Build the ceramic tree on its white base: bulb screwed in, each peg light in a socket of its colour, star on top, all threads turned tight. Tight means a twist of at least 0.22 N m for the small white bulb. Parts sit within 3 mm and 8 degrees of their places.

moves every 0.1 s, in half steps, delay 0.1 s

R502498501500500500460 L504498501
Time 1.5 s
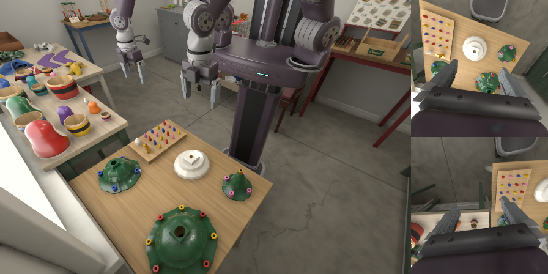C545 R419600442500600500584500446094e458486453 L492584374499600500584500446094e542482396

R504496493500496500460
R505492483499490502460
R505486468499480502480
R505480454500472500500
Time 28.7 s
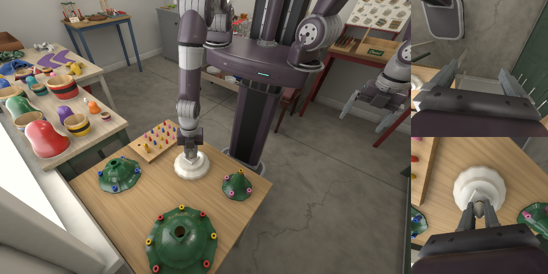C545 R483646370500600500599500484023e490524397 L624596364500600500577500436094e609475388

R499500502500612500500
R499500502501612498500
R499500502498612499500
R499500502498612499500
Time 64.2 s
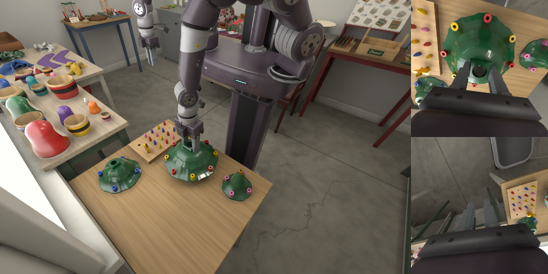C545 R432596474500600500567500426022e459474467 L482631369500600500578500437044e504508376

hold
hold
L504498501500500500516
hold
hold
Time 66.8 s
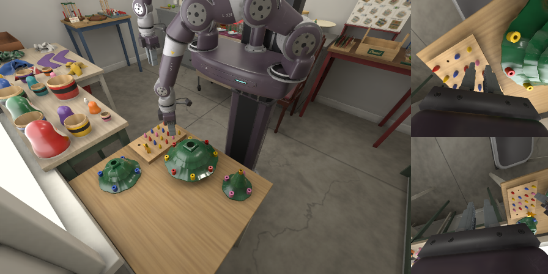C545 R432596475500600500567500426022e459474467 L458645404501600499517499402022e492527401

L502500499501500502500
hold
hold
hold
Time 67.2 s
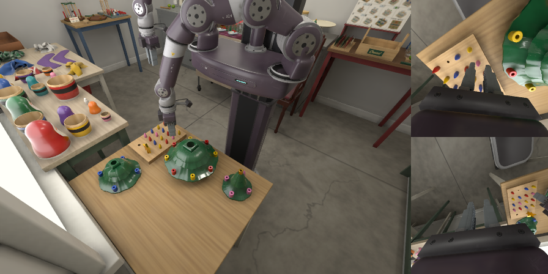C545 R432596475500600500567500426022e459474467 L458646403500600500517500402022e492527401

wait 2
L501516502
L500532506
L501538504
L502534501
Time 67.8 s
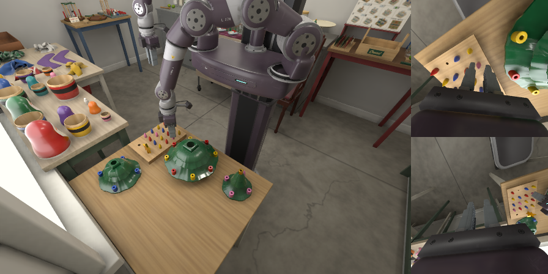C545 R432596475500600500567500426022e459474467 L458650404500600500517500402022e491533402

L502522501
L502508501
hold
hold
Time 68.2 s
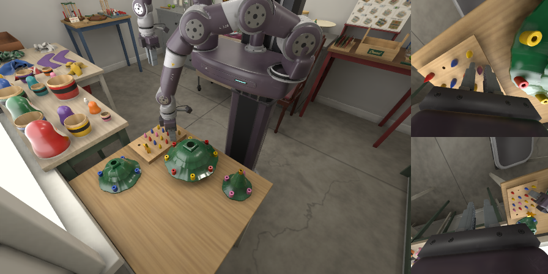C545 R432596475500600500567500426022e459474467 L458655404500600500517500402022e490536402

L502498499500500500487
hold
hold
hold
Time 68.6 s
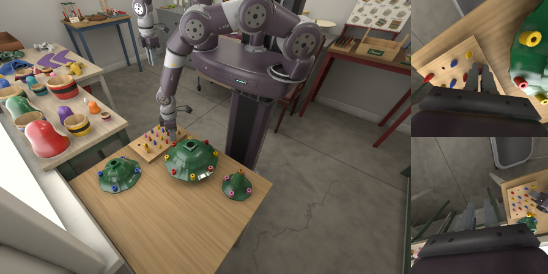C545 R432596475500600500567500426022e459474467 L458655404500600500517500402012e490536402

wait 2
L502478501
L502454499
L514432489500504500500
L530418477500508500500
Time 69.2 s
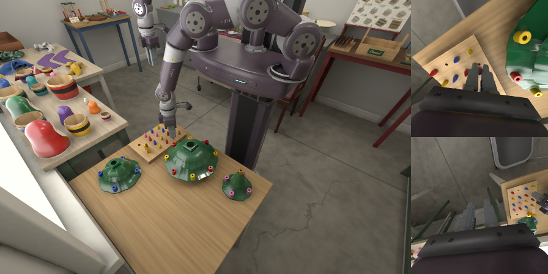C545 R432596475500600500567500426022e459474467 L459646403500600500516500401012e492527401

L547422461500514500500
L563436448500518500500
L574450438501520498500
L580460434501520498500
